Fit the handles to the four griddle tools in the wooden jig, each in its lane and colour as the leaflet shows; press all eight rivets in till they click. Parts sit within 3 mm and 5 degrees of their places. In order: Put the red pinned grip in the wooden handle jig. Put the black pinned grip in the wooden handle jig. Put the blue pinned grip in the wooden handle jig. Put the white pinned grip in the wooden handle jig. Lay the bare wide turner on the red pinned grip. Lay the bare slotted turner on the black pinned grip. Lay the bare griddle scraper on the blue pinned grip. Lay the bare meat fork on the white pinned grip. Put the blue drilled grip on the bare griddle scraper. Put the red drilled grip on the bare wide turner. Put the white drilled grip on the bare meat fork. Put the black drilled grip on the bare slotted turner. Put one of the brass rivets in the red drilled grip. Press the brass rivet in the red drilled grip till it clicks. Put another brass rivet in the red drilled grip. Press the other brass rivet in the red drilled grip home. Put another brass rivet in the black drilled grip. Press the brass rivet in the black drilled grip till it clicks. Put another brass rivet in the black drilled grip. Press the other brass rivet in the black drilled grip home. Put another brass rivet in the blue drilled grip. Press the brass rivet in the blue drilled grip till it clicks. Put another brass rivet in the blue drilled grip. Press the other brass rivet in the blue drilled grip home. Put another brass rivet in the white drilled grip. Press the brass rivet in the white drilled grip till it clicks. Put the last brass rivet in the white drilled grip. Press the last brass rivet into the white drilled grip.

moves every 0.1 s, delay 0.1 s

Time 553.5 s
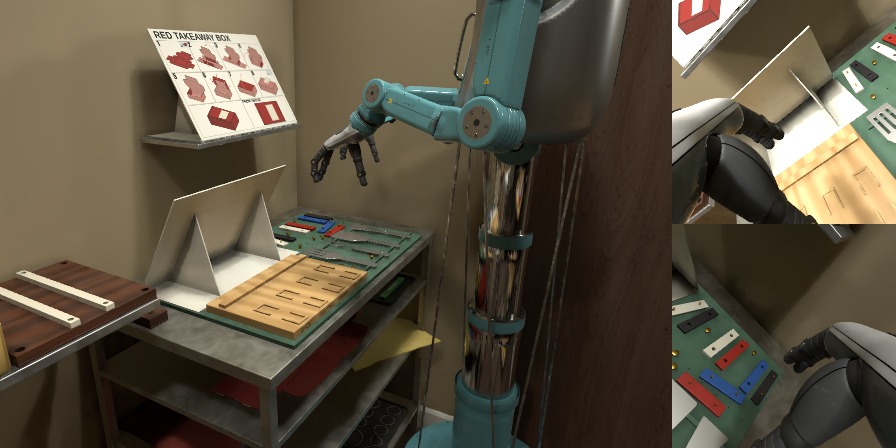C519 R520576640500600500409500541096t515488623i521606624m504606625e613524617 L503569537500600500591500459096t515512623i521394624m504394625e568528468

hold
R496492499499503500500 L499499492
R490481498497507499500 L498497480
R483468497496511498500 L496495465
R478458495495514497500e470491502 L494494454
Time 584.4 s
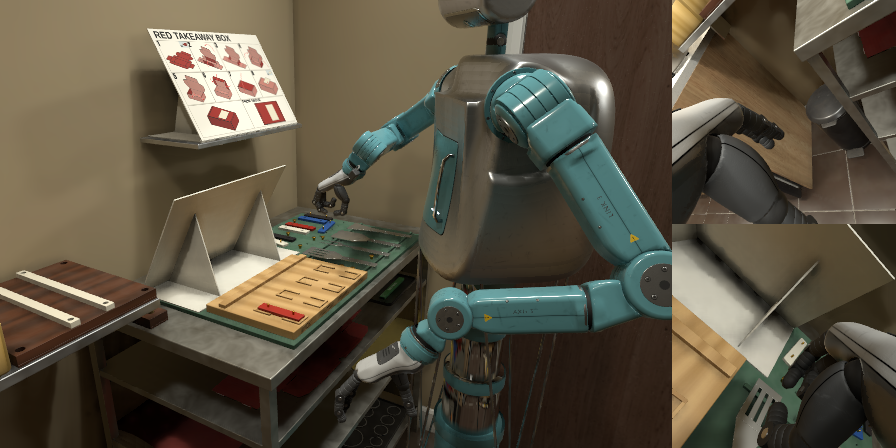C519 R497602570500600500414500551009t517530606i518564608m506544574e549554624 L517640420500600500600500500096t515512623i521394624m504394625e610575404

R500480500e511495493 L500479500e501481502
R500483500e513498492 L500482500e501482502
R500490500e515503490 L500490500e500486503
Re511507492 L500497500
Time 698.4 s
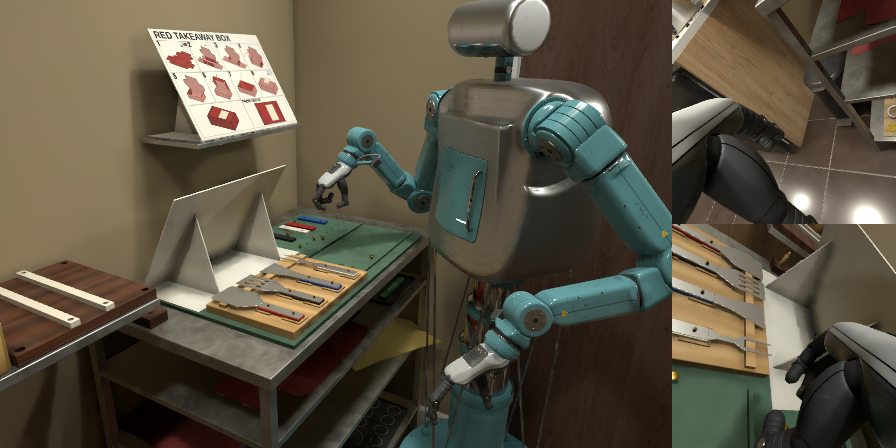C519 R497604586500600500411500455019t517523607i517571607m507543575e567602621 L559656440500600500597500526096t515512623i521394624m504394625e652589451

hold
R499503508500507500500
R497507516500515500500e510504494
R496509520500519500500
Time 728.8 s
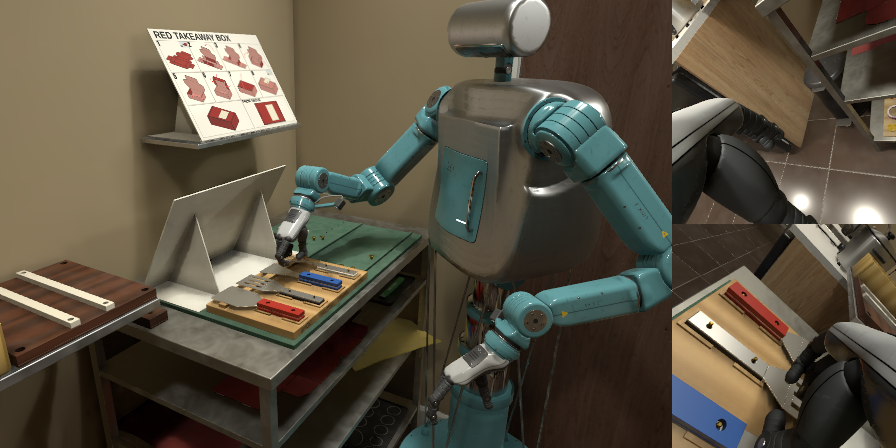C519 R473621528498600498445497417019t517523606i517570607m507544574e530591604 L558656440500600500597500526096t515512623i521394624m504394625e652589451

R506501554501499499500
R506500553
R506500553
R506500554501499499500
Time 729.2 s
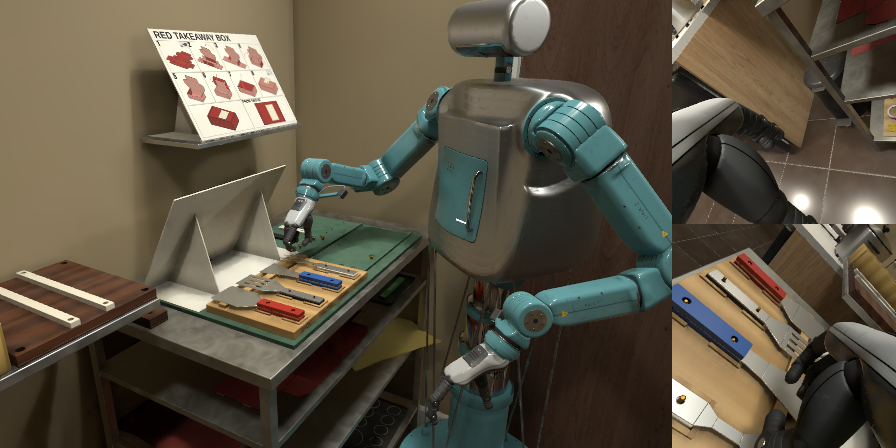C519 R476621554499600498446498416019t517523606i517570607m507544574e536588624 L558656440500600500597500526096t515512623i521394624m504394625e652589451

R505500554
R503500553500499500500
R501500553500499500500
R498500554501499499500
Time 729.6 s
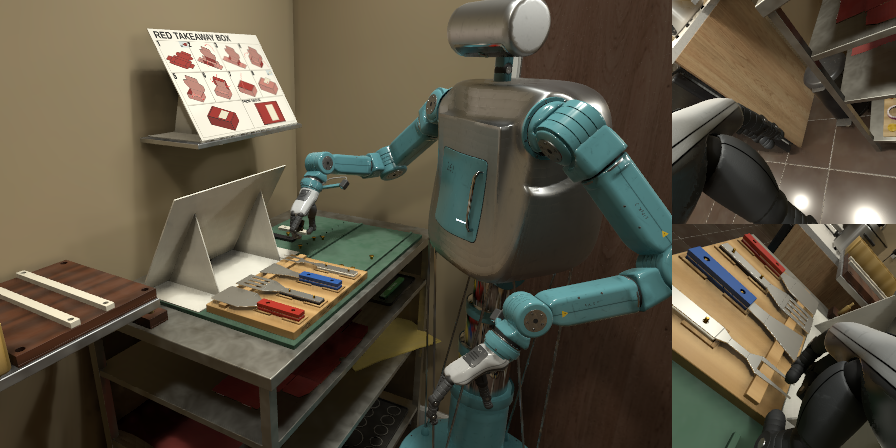C519 R478621578499600498447498415019t517523606i517570607m507544574e545581641 L558656440500600500597500526096t515512623i521394624m504394625e652589451

R495500554501499499500e512482521
R492500553
R490501552501498500500
R488500552
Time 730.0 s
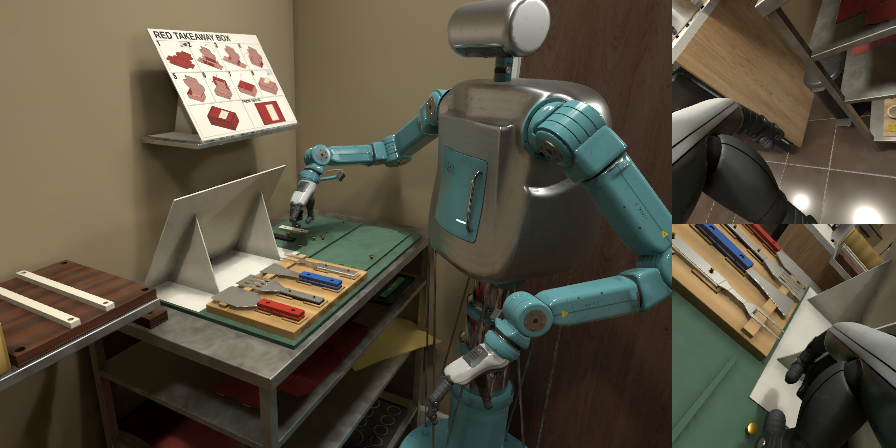C519 R476621598500600499448499415019t517523606i517570607m507544574e550573651 L558656440500600500597500526096t515512623i521394624m504394625e652589451

R488501552501499499500
R488507552501499499500
R488513550
R488522546
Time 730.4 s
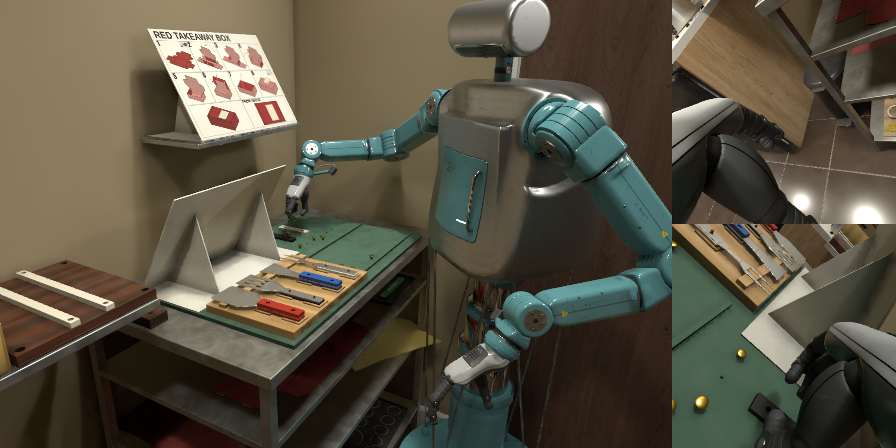C519 R470623623500600500450500413019t517523606i517570607m507544574e550569653 L558656440500600500597500526096t515512623i521394624m504394625e652589451

R489527541
R492526532501499500500
R495520522
R498511511
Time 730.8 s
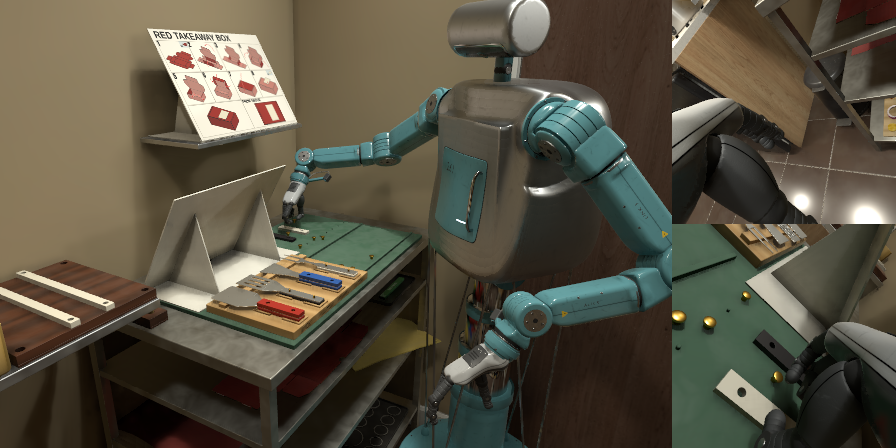C519 R466632638500600499450499413019t517523606i517570607m507544574e543571648 L558656440500600500597500526096t515512623i521394624m504394625e652589451

R499504504
hold
hold
R498504498
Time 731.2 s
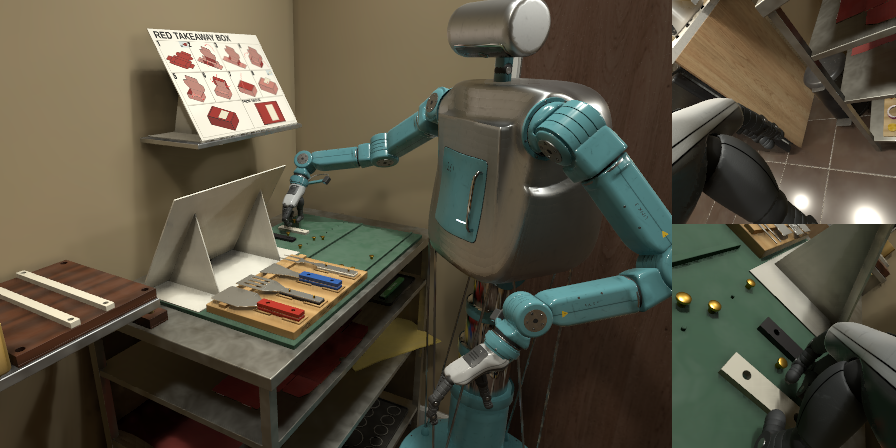C519 R465635641500600500451500413019t517523606i517570607m507544574e540572646 L558656440500600500597500526096t515512623i521394624m504394625e652589451

R498509498
R499511498500501500500
R500509500
R503505504
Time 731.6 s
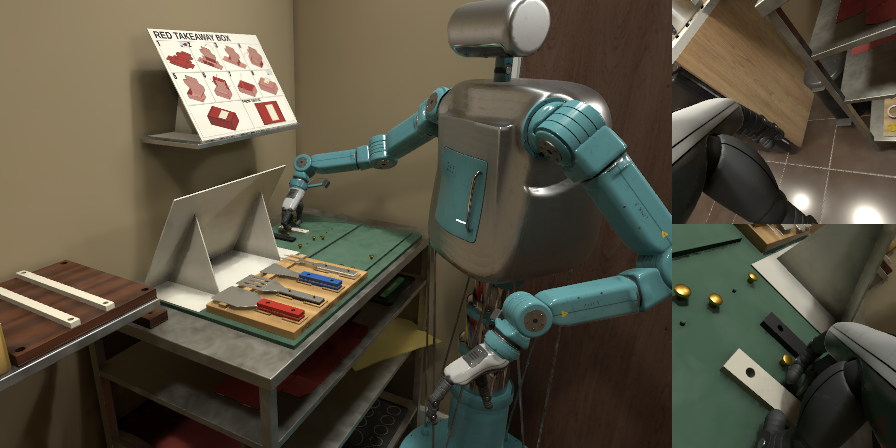C519 R465638640500600500450500413019t517523606i517570607m507544574e539573645 L558656440500600500597500526096t515512623i521394624m504394625e652589451

R505502508
R503503506
R500506501
R499505498
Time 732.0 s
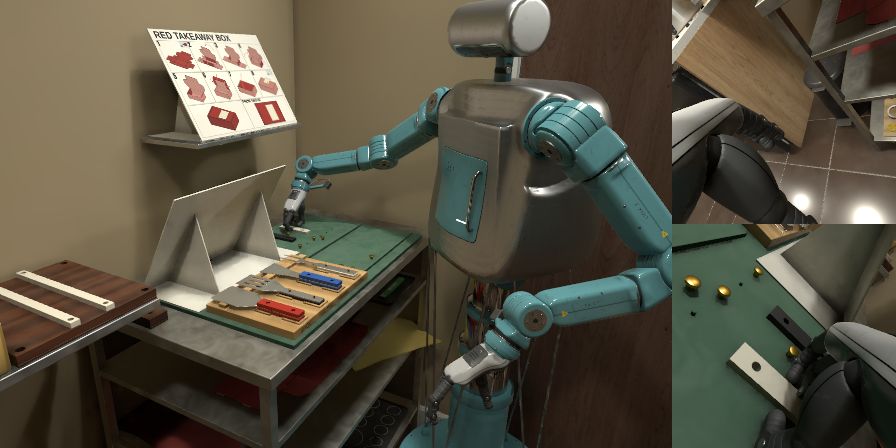C519 R466640643500600500450500413019t517523606i517570607m507544574e540573645 L558656440500600500597500526096t515512623i521394624m504394625e652589451

hold
Rt500503500i500498501
Rt501505500i501496501
hold
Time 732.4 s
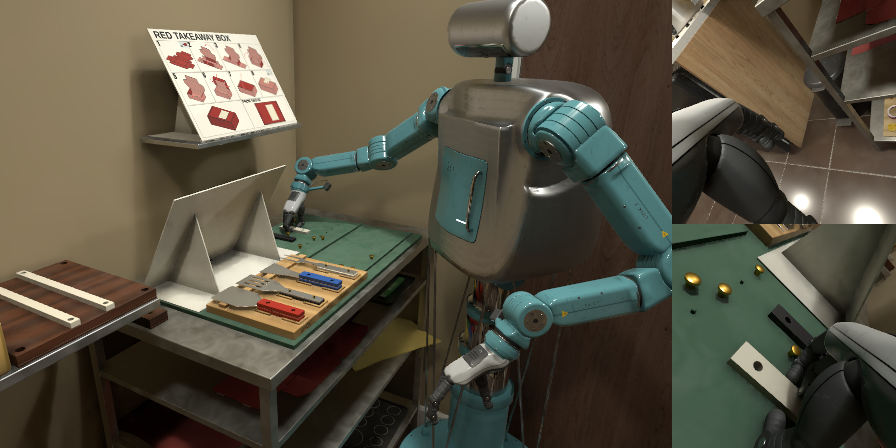C519 R466641642500600500450500413017t517524606i517569607m507544574e539573644 L558656440500600500597500526096t515512623i521394624m504394625e652589451

Ri501495500
Rt500502500i500495500
Rt500502500i499500500
Rt500499499i500499499
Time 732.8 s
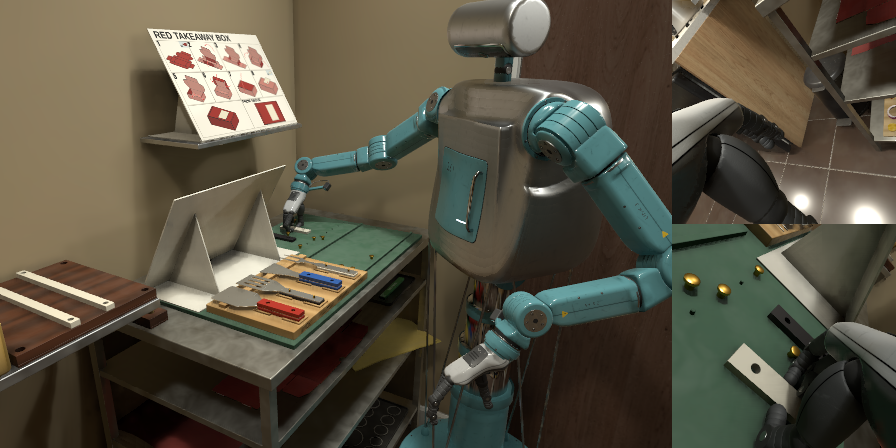C519 R466641642500600500450500413012t517528607i518565608m507544574e539573644 L558656440500600500597500526096t515512623i521394624m504394625e652589451

Rt500502498i501496498m500500498
Rt500505497i501493497m500500497
Rm500500497
Rt501507498i501492498m500500497
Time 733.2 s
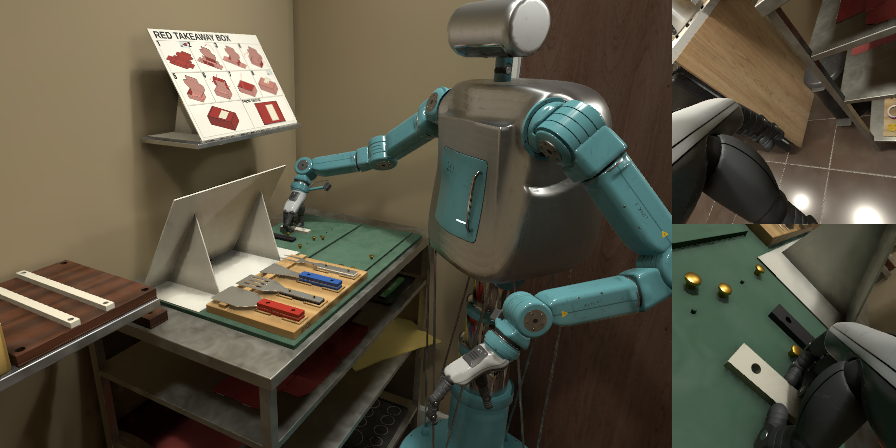C519 R466641642500600500450500413011t517528606i518565607m507544572e539573644 L558656440500600500597500526096t515512623i521394624m504394625e652589451

Rm500500497
Rm500500497
Rm500500497
hold
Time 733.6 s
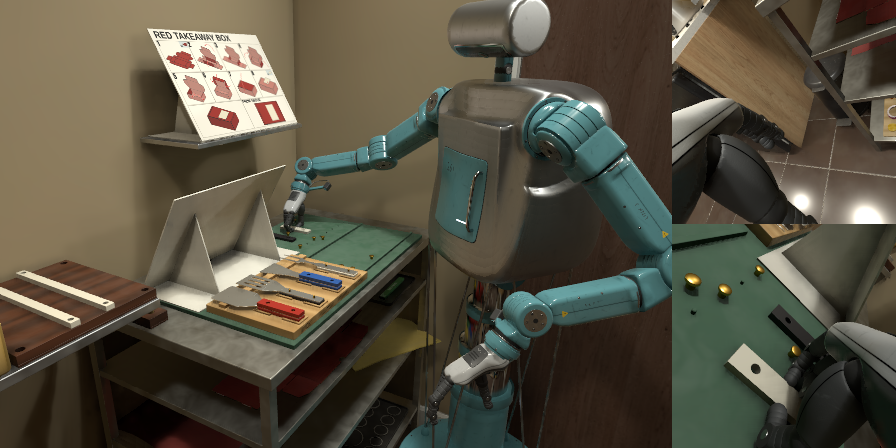C519 R466641642500600500450500413011t517528606i518564608m507544568e539573644 L558656440500600500597500526096t515512623i521394624m504394625e652589451

Rm500500497
Re500504496
Rm500500497e499509492
Re499511489
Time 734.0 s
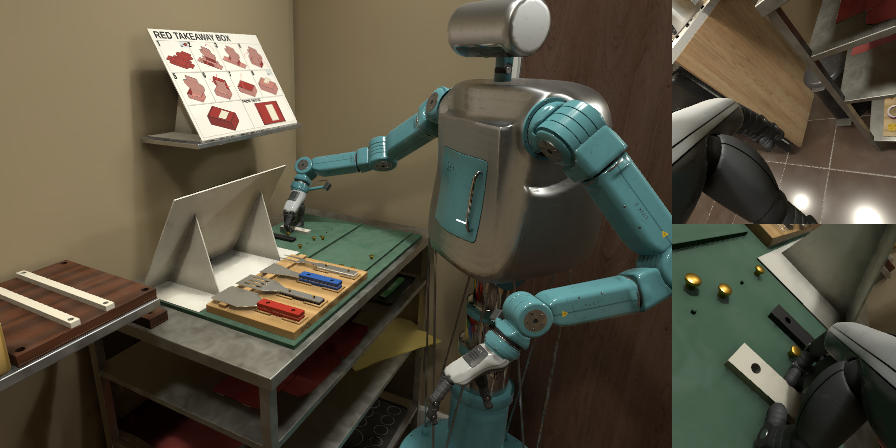C519 R466641642500600500450500413010t518529606i518564608m507544565e539574643 L558656440500600500597500526096t515512623i521394624m504394625e652589451

Re498511489
Rm500501499e497510488
Re496509487
Re496508488
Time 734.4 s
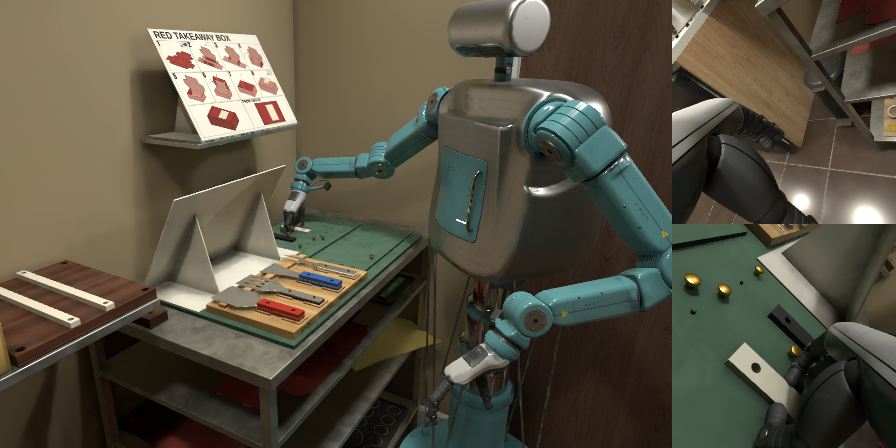C519 R466641642500600500450500413011t518529606i518564608m507544563e538579639 L558656440500600500597500526096t515512623i521394624m504394625e652589451

hold
hold
hold
R500497500
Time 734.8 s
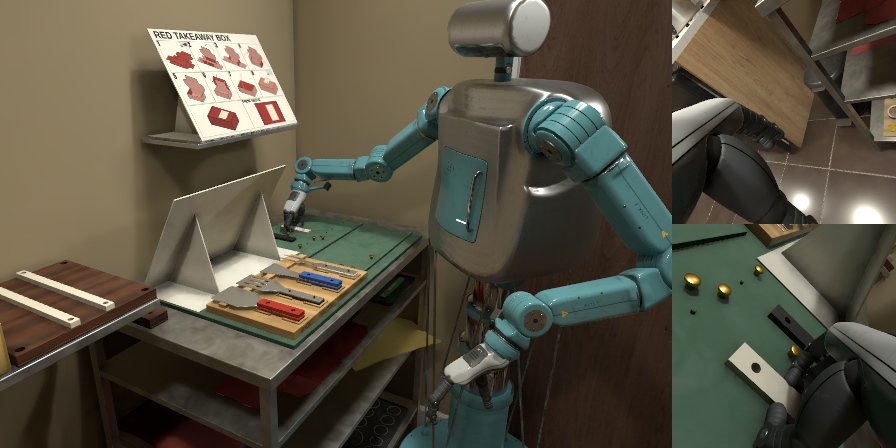C519 R466641642500600500450500413011t518529606i518564608m507545563e537581636 L558656440500600500597500526096t515512623i521394624m504394625e652589451

R501491499
R501481496
R503473491
R505464484
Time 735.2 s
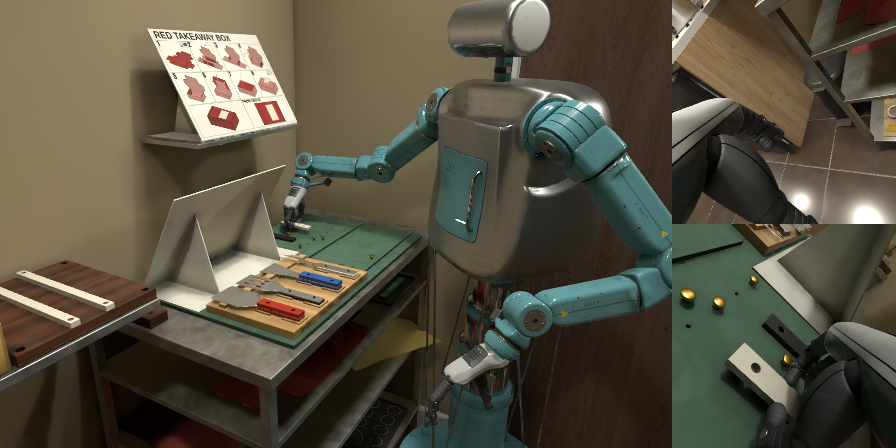C519 R466635641500600500450500413011t518529607i518564608m507545563e539581637 L558656440500600500597500526096t515512623i521394624m504394625e652589451

R508461476
R512471465e516514495
R515486455
R516496450
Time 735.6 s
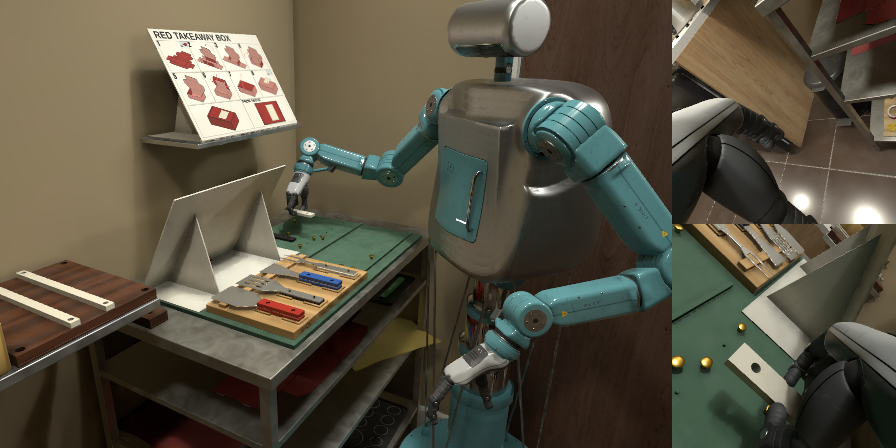C519 R470622629500600501450500413011t518529607i518564608m507545563e546585637 L558656440500600500597500526096t515512623i521394624m504394625e652589451

R516499449
R517500449
R517501450
R517501450
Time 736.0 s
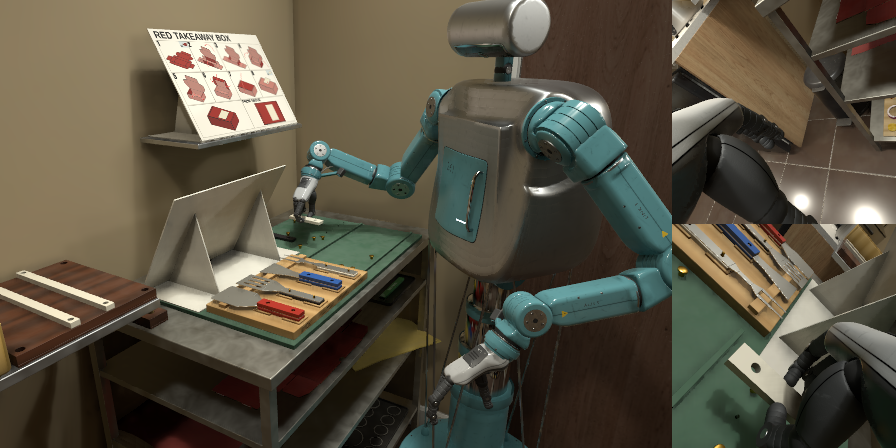C519 R478621607500600501450501413011t518529607i518564608m507545563e553593631 L558656440500600500597500526096t515512623i521394624m504394625e652589451

R516500449e509514479
R516500449e508514477
R516500449e507512477
R517500450500500500500e506511477
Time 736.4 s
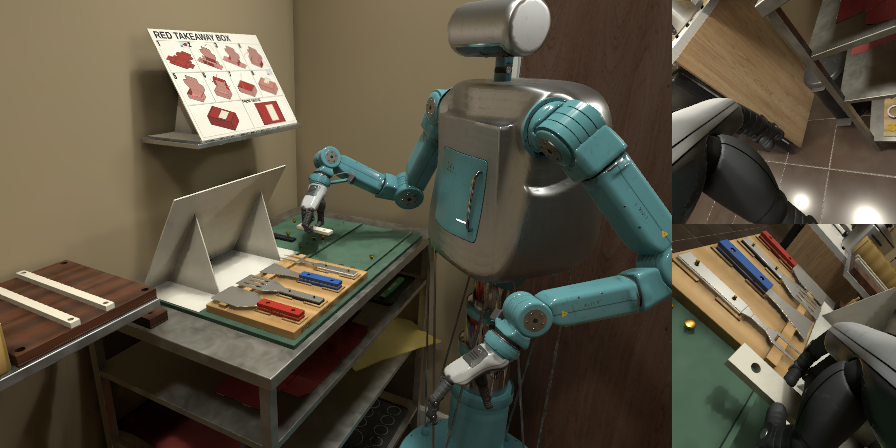C519 R485621585500600501450500413011t518529607i518564608m507545563e558599623 L558656440500600500597500526096t515512623i521394624m504394625e652589451

R517500450
R517500449
R516500449499500500500
R516503450t499506497i502492496
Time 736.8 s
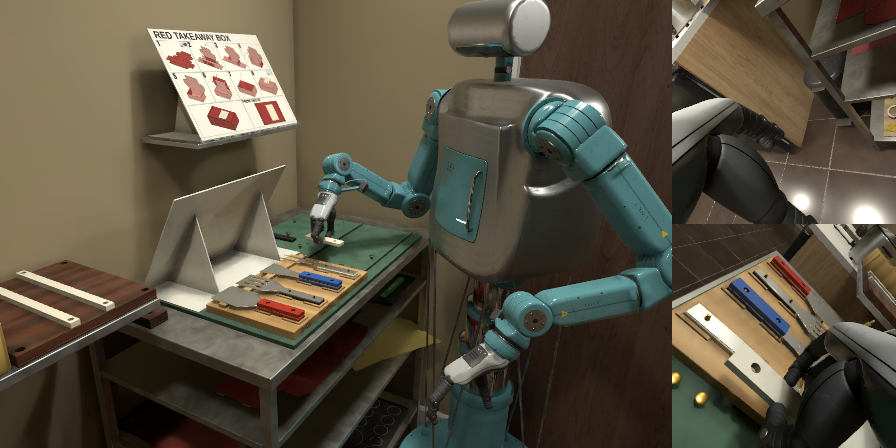C519 R492621566500600501450501414011t518529607i518564608m507545563e560603613 L558656440500600500597500526096t515512623i521394624m504394625e652589451

R516506453
R513511463e503503489
R509513475e502501497
R504509489
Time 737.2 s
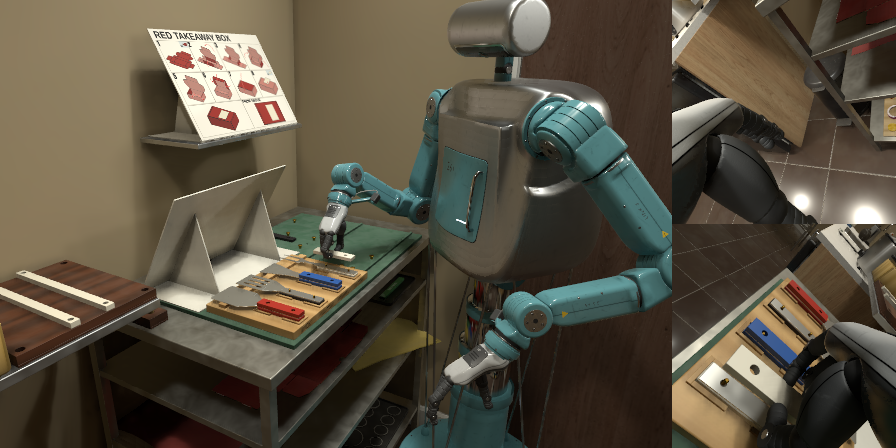C519 R499625545500600501450500414011t517529606i518564608m507545563e561606604 L558656440500600500597500526096t515512623i521394624m504394625e652589451

R501503497
hold
R500500500
R500501501
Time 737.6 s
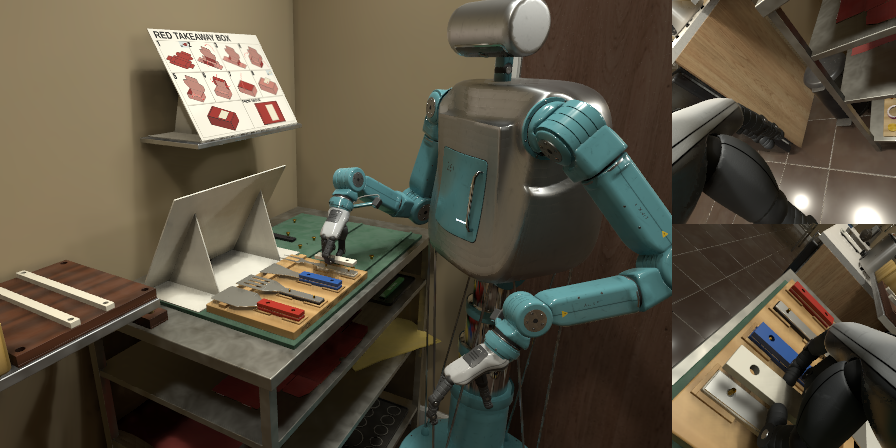C519 R499626544500600500450500414011t517529606i518564608m507545563e562606604 L558656440500600500597500526096t515512623i521394624m504394625e652589451

R502504504499501500500
R503508507499502501500
R503509506499502501500
R502509504
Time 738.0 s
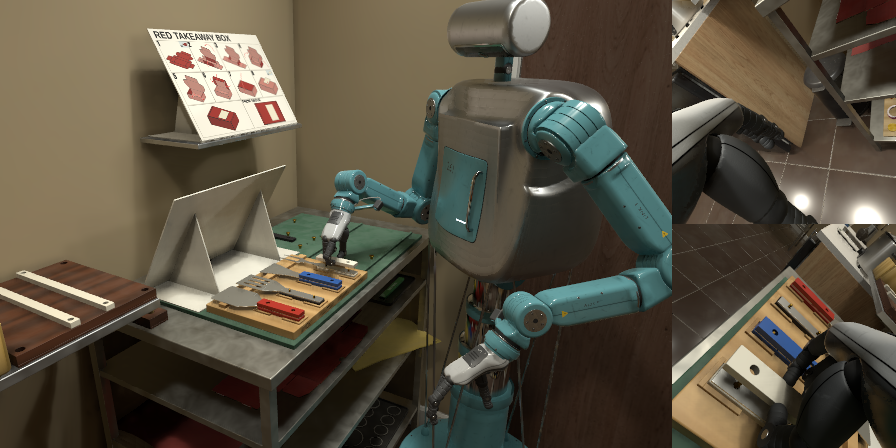C519 R500629545499600499448499415011t517529606i518564608m507545563e564606605 L558656440500600500597500526096t515512623i521394624m504394625e652589451

hold
R500502500
hold
hold
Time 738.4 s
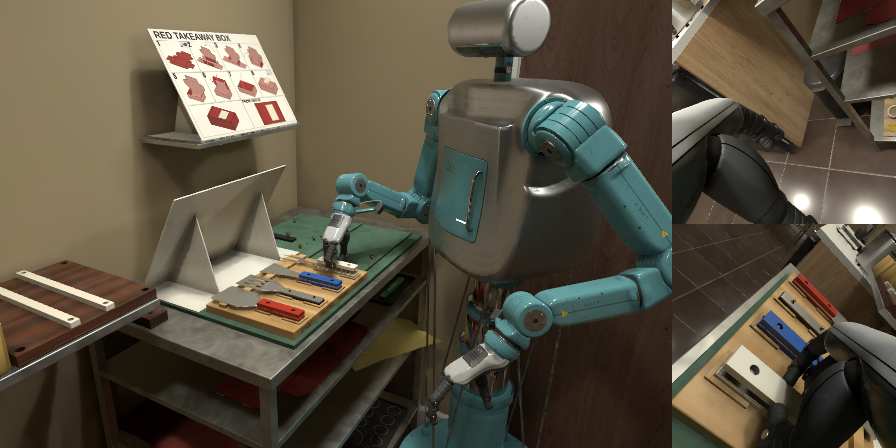C519 R500630546499600499448498415011t517529606i518564608m507545563e566606606 L558656440500600500597500526096t515512623i521394624m504394625e652589451

R500502500
R500504500
R500505500499500500500
R500505500t500505498i500494497
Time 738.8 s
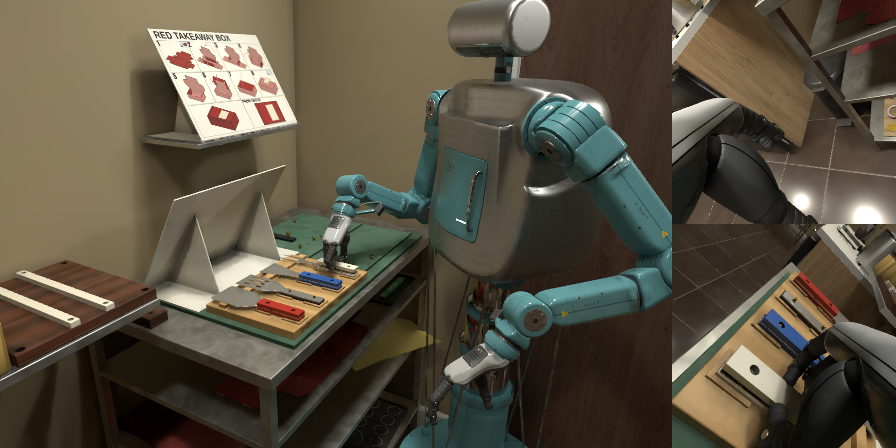C519 R500632546499600499448498415011t517529606i518564608m507545563e567606606 L558656440500600500597500526096t515512623i521394624m504394625e652589451

Rt500502499i500498499
R500501500t500499500i500501500
Rt500498500
Rt500497500i501502500
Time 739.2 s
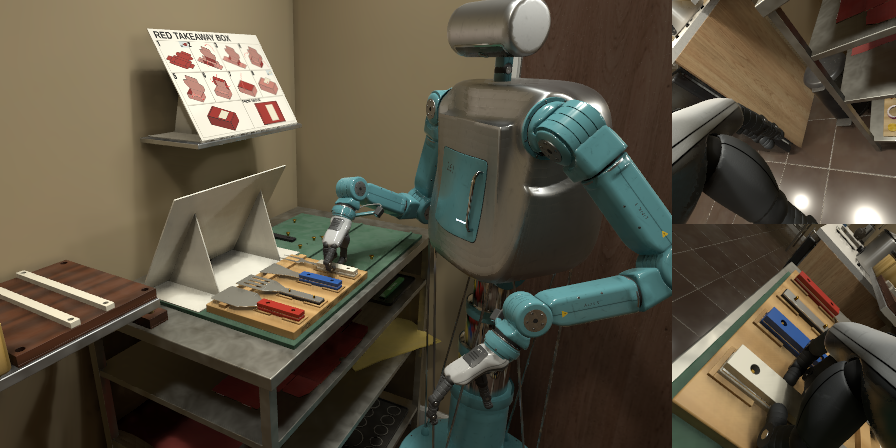C519 R500633546499600498448498415011t517529606i518565608m507545563e567606607 L558656440500600500597500526096t515512623i521394624m504394625e652589451

Rt500497500i500502500
Rt499496500i499505500m500500502
Rt500497500m500499506
Rm500498507
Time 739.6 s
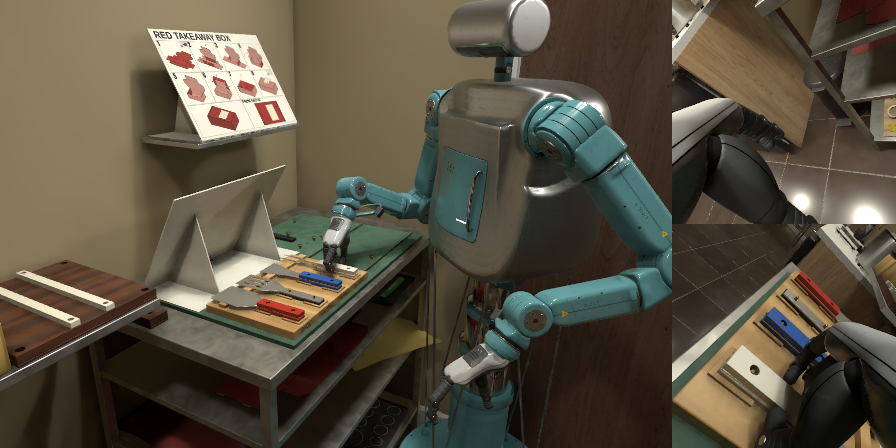C519 R500633546499600498448498415018t516524607i518569608m507545564e567606607 L558656440500600500597500526096t515512623i521394624m504394625e652589451

Rm500499507
Rm500500506
Ri500500499
hold
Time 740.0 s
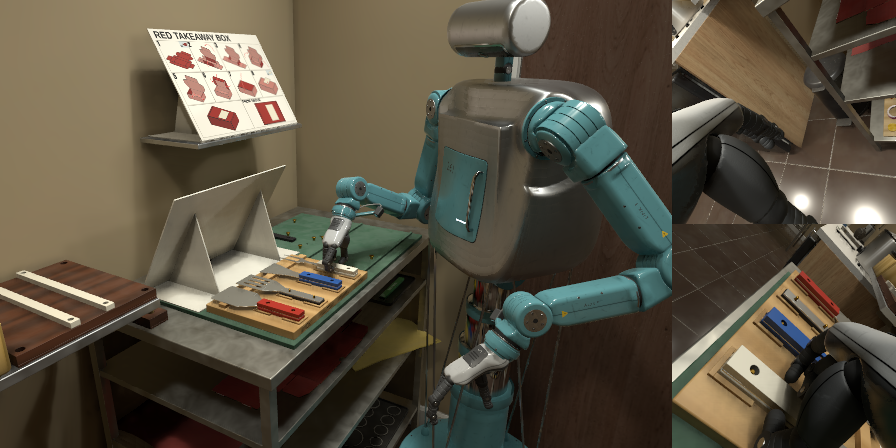C519 R500633546499600498448498415019t517523606i517571608m507543572e567606607 L558656440500600500597500526096t515512623i521394624m504394625e652589451

hold
R499488503
R498476509t500501500
R496473522i500499500
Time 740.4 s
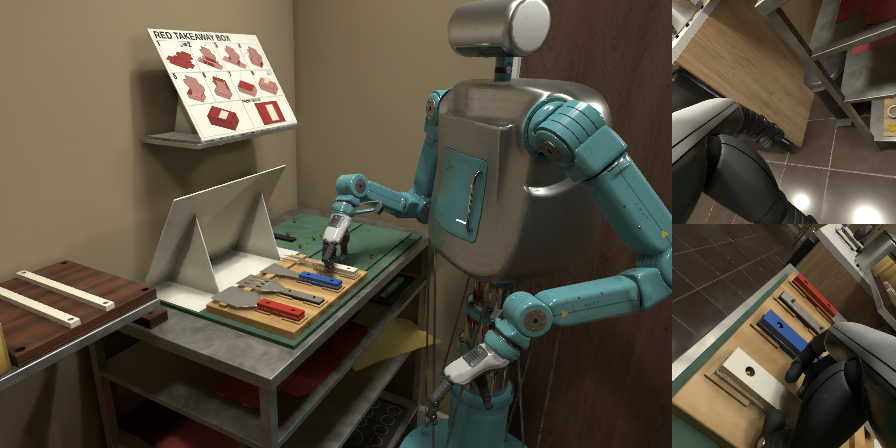C519 R500629547499600498448498415019t517523606i517571607m507544574e567606607 L558656440500600500597500526096t515512623i521394624m504394625e652589451

R494477535e493494520
R493486545e498492525
R492495550501499499500e503491529
R492500551e504489529
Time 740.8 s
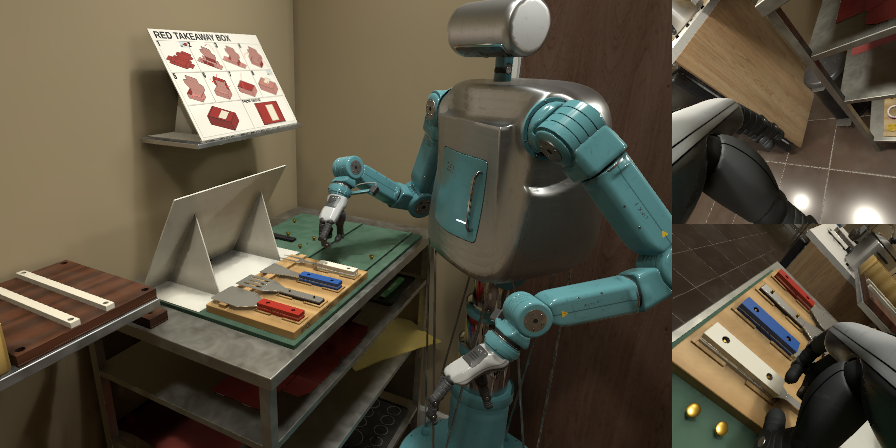C519 R497621563499600498448498415018t517524606i517570607m507544574e564604615 L558656440500600500597500526096t515512623i521394624m504394625e652589451

R492501551e505489528
R491500551e505489526
R491500551501499500500e503488523
R489500550e499487521
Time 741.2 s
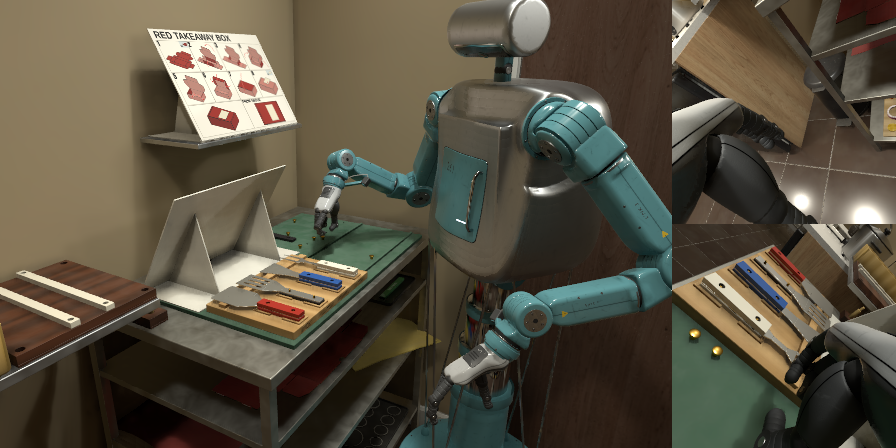C519 R494621585499600498449498414018t517524606i517570607m507544574e566599627 L558656440500600500597500526096t515512623i521394624m504394625e652589451

R485500549e494487518
R478500547e486487515
R472500543e478487512
R466500538501499500500
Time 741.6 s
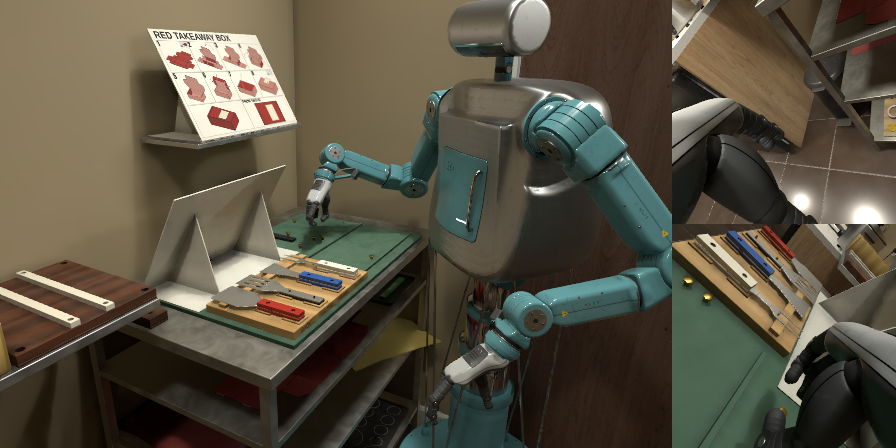C519 R487621603500600499449499414018t517524606i517570607m507544574e564594635 L558656440500600500597500526096t515512623i521394624m504394625e652589451

R462501534
R460504532501500500500
R461510531501500500500
R464520528
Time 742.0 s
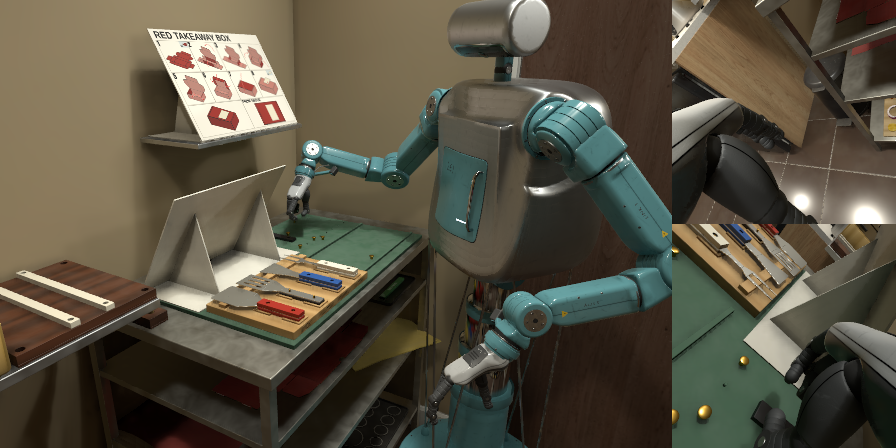C519 R469622620500600499450499413018t517524606i517570607m507544574e550587638 L558656440500600500597500526096t515512623i521394624m504394625e652589451

R468528524
R476527518
R484521512
R491511506
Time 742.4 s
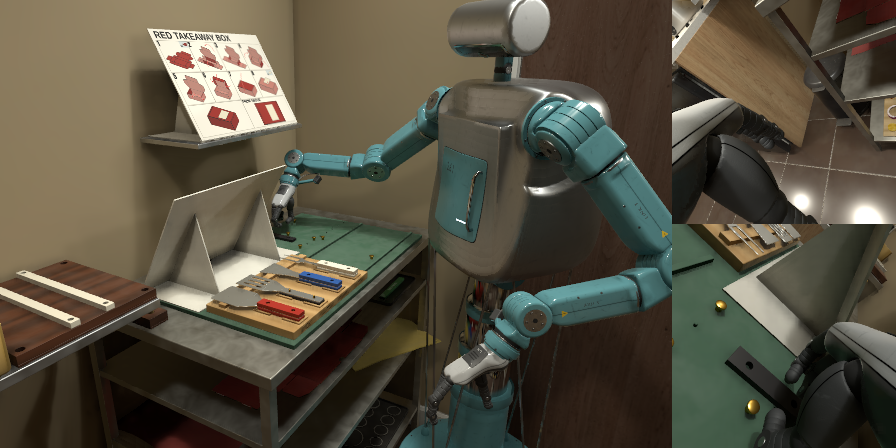C519 R457633630500600499450499413018t517524606i517570607m507544574e535580634 L558656440500600500597500526096t515512623i521394624m504394625e652589451

R497504502
R500501500501500500500
hold
R499501498
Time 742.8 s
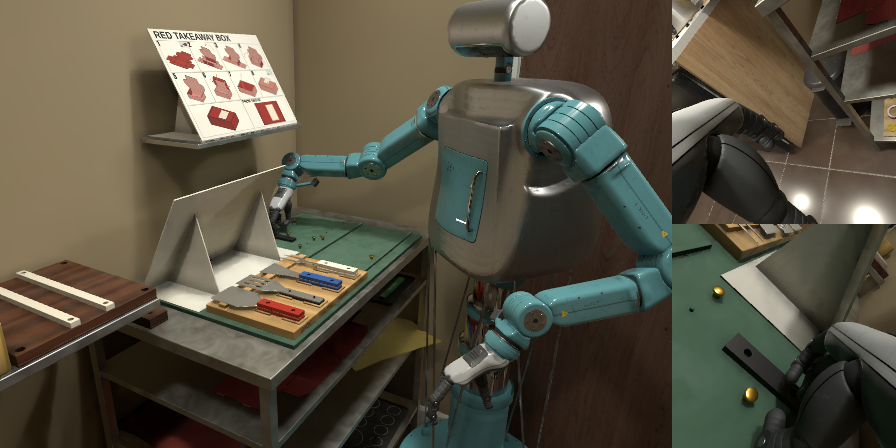C519 R456634631500600500450500413018t517524606i517570607m507544574e531578632 L558656440500600500597500526096t515512623i521394624m504394625e652589451

R495502491
R491503484500501500500
R491508484
R494513489
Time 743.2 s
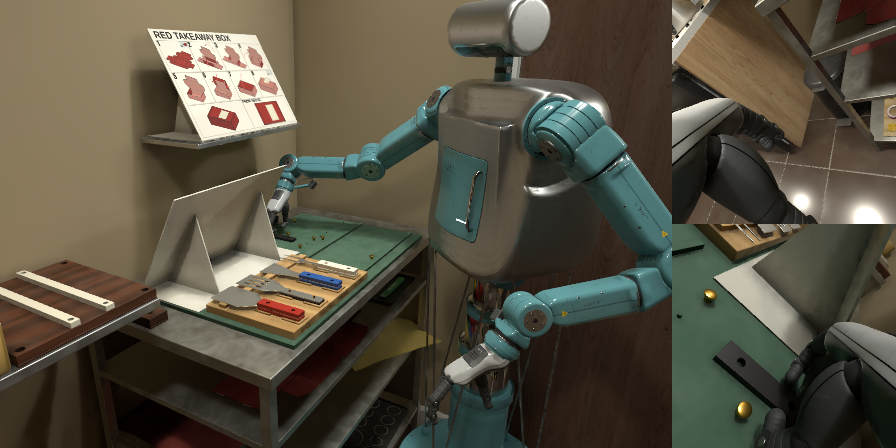C519 R453636626500600500450500414018t517524606i517570607m507544574e530578630 L558656440500600500597500526096t515512623i521394624m504394625e652589451

R497514495
R499512499
hold
R500502500
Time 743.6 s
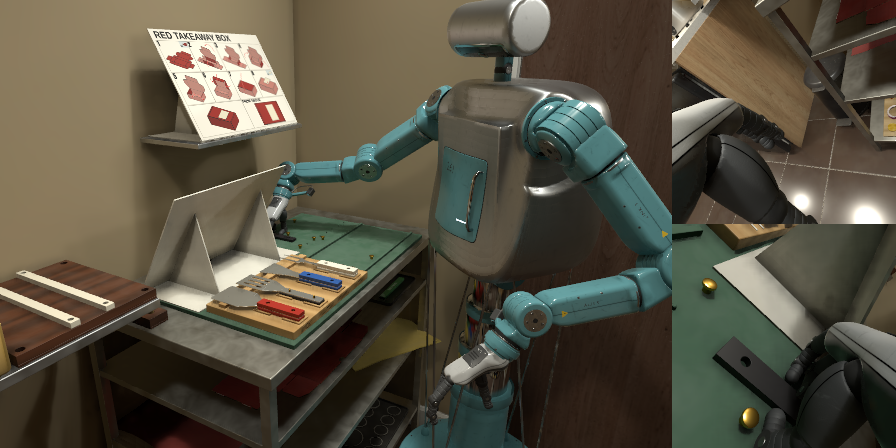C519 R452641624500600500450500414018t517524606i517570607m507544574e527578627 L558656440500600500597500526096t515512623i521394624m504394625e652589451

Rt500502500i500498501
Rt500504500i500496501
R500502500501500500500
Rt500504500i500495500
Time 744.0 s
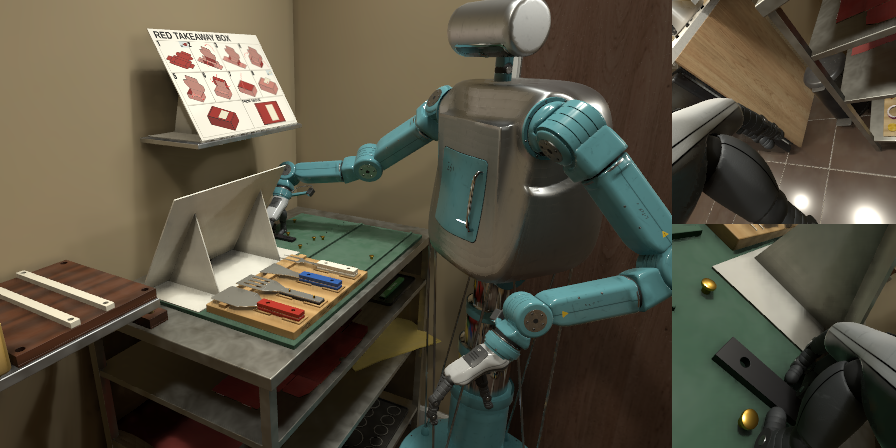C519 R452641624500600500450500414015t517526606i517568607m507544574e527578627 L558656440500600500597500526096t515512623i521394624m504394625e652589451

Rt501503500i501495500
hold
Rt500499499i500499500
Rt500502498i500497498m500500498
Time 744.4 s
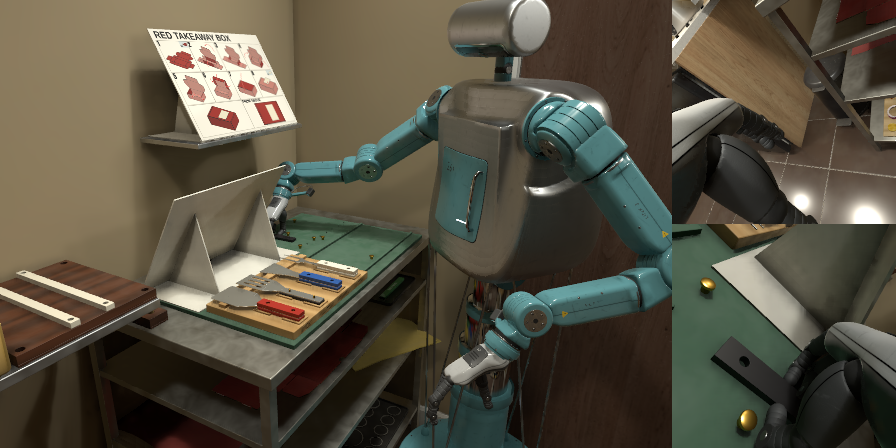C519 R452641624500600501450500414011t517528607i518565607m507544574e527578627 L558656440500600500597500526096t515512623i521394624m504394625e652589451

Rt500505497i501494497m500500497
Rt500506498m500500497
Rt500507498i501492498m500500497
Rm500500497
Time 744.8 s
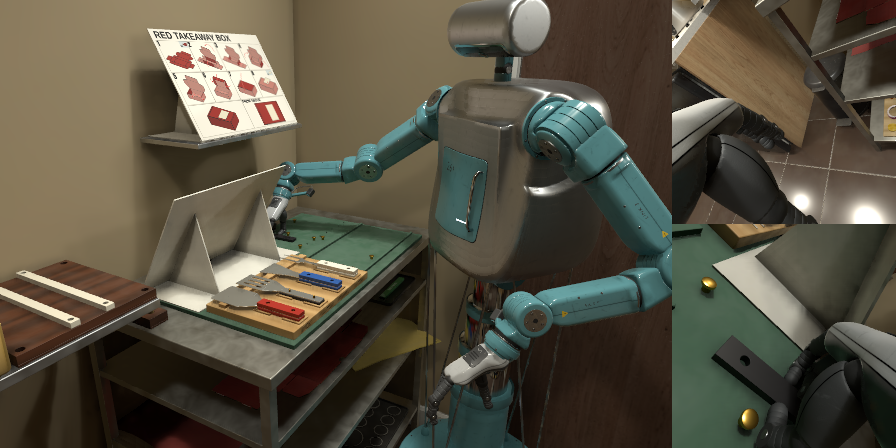C519 R452641624500600501450500414011t517529606i518565607m507544571e527578627 L558656440500600500597500526096t515512623i521394624m504394625e652589451

Rm500500497
Rm500500497
hold
R501501501t501507497m500500497
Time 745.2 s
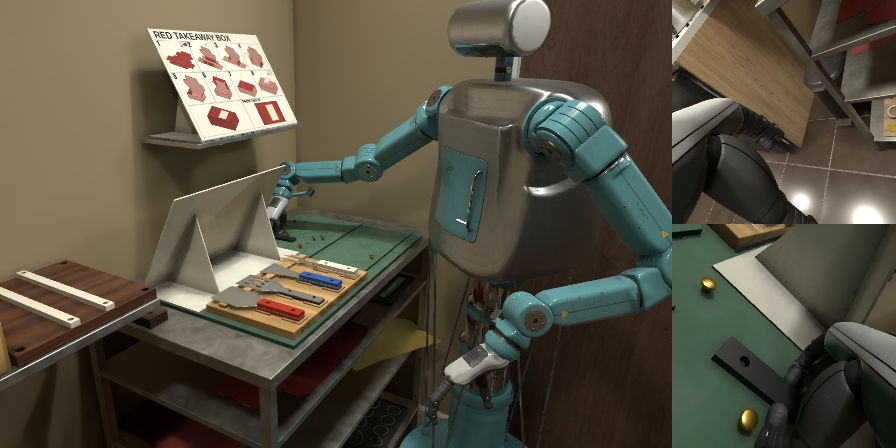C519 R452641624500600501450500414010t517529606i518565607m507544567e527578627 L558656440500600500597500526096t515512623i521394624m504394625e652589451

R501497500
R503491500
R508482496m500501498
R516474492
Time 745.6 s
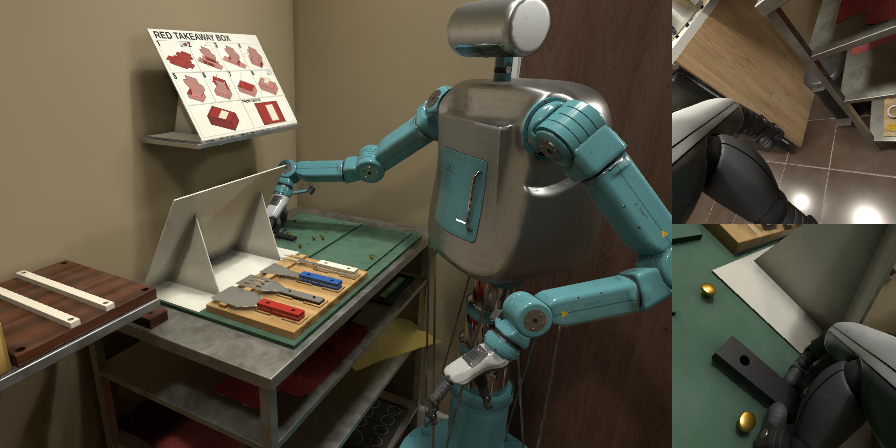C519 R453638624500600501450501414010t518529606i518565608m507544565e529579628 L558656440500600500597500526096t515512623i521394624m504394625e652589451

R524466487
R531463484
R538472480
R544483476e540516507
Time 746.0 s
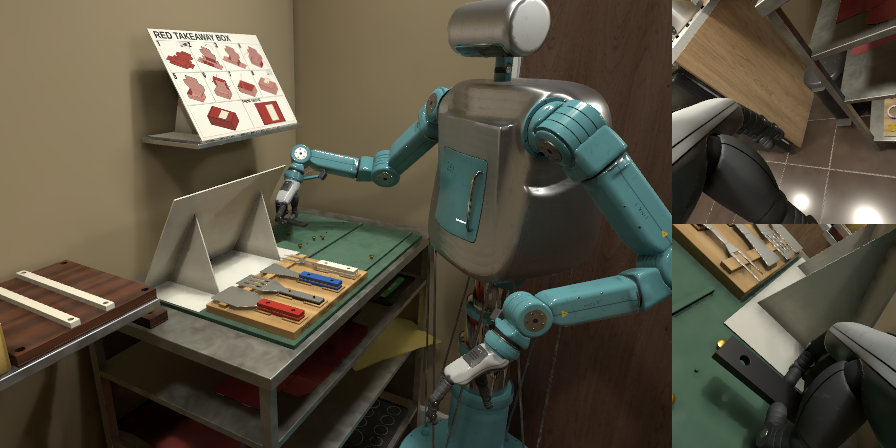C519 R464624618499600502450501414011t518529606i518565608m507545563e541584635 L558656440500600500597500526096t515512623i521394624m504394625e652589451

R547493472
R545498469
R536500461
R525501453
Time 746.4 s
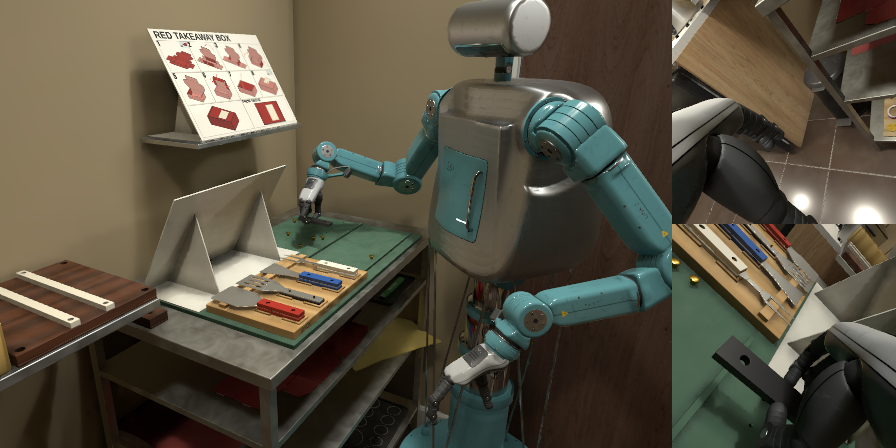C519 R481621608499600502450501414011t518529606i518565608m507545563e559591637 L558656440500600500597500526096t515512623i521394624m504394625e652589451

R510501448e500514480
R499501446e487513475
R493500445e481511473
R492500445e479509470
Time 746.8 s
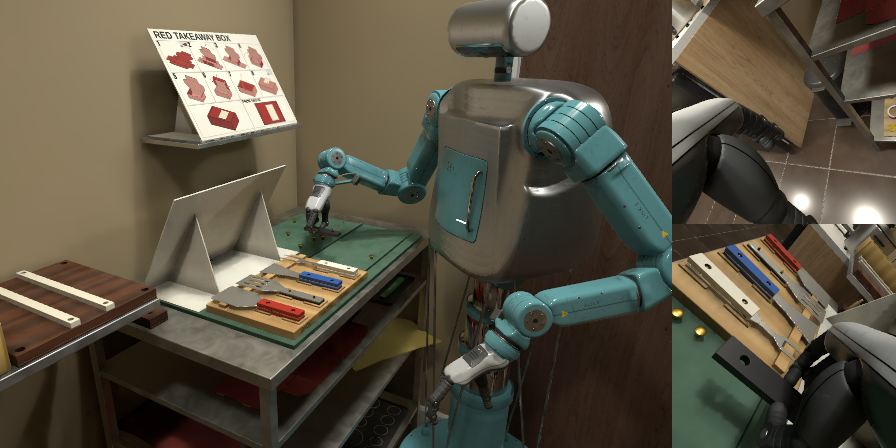C519 R487621583500600501450501414011t518529606i518565608m507545563e560597629 L558656440500600500597500526096t515512623i521394624m504394625e652589451

R491500445e479508468
R491500445e480506466
R491500445500499501500e481504464
R492500445t500506498i502492496e482503463
